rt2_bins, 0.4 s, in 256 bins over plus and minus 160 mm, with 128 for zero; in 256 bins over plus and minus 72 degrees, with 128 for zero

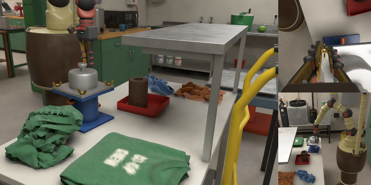R 495 -223 215, -1 1 -100, 100 -7 -1, 14. Camera 1329 -1020 483, -54 78 -33, 82 57 3

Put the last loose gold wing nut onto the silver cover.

0 129 120 130 128 128 132 254
